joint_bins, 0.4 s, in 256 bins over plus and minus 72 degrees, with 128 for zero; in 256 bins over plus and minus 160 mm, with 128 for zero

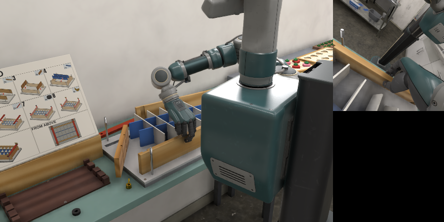R joints 95 51 -108 105 121 -95 -118, 382 -186 64, -1 -3 -100, -98 18 0, 11, tips 15 33 125, 22 58 126, 4 59 125, -10 40 66, -22 39 60. Torso joints 647. Base. Camera -253 630 660, 60 -67 -43, -76 -65 -3

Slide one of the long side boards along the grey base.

130 129 129 129 130 126 129 43 127 109 134 128 139 131 128 138 132 128 128 128 128 128 128 128 128 128 128
